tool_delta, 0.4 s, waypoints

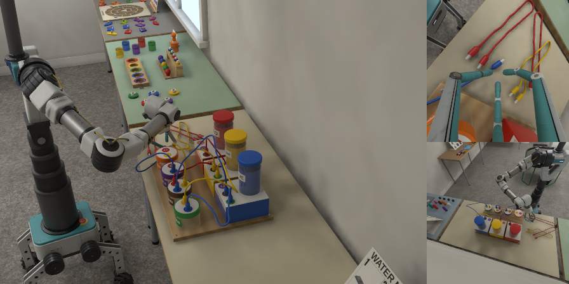R -250 1176 1832, 3 90 44, 90 -22 38, 28, tips 0 -21 199, 18 10 199, -18 10 199. Base. Camera 1224, -2 54 84, 100 3 0

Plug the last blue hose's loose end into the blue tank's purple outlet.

R508486532500500500501t500500500i500500500m500500500 B500499500
